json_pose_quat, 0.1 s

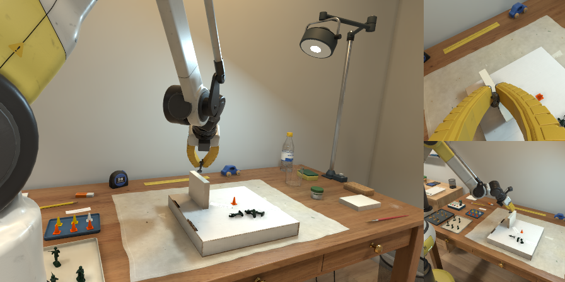R 484 516 182, 23 58 -78, 93 -36 0, 6. Camera 142 -252 420, 43 88 -19, 90 -43 5
{"arm": {"position": [0.484, 0.516, 0.182], "rotation": [0.187, -0.778, -0.533, -0.274], "gripper": 0.006}}

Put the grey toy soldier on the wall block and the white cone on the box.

{"arm": {"position": [0.489, 0.532, 0.176], "rotation": [0.196, -0.767, -0.547, -0.270], "gripper": 0.007}}
